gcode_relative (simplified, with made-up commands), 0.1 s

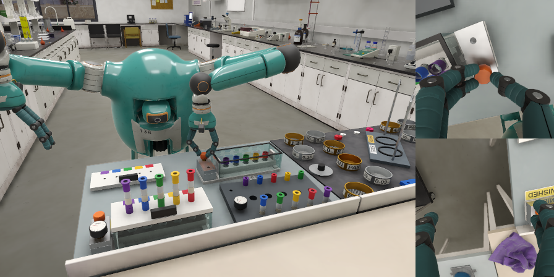R 553 -316 237, 1 0 -100, 0 100 0, 126, tips 0 -75 146, 12 74 147, -12 74 147. L 367 160 86, 0 3 -100, -22 -98 -3, 14, tips 0 16 145, 12 -15 146, -12 -16 146. Camera 1217 45 527, -90 14 -41, 15 99 1

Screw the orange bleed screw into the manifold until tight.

T2 G91 G1 X-0.5 Y-0.2 Z-0.1 A-0.1 B-0.2 C-12.4 S0.0
